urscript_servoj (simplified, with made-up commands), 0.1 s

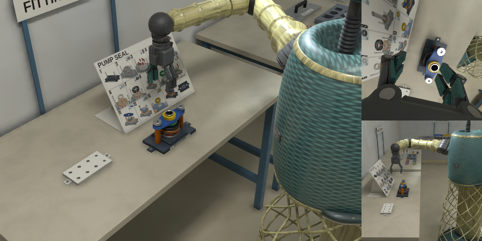R joints 132 93 51 129 91 93 -7, 495 -482 212, 1 1 -100, -69 72 1, 80. Torso joints 729. Base. Camera 590 1016 1112, -9 -81 -58, -99 11 0
servoj([2.3101, 1.6184, 0.8889, 2.2498, 1.5876, 1.6221, -0.1163])
rq_move(73)
set_torso([0.729])
set_base([0.000, 0.000, 0.0000])

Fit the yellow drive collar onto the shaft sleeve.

servoj([2.3366, 1.6309, 0.9164, 2.1998, 1.6049, 1.6774, -0.1739])
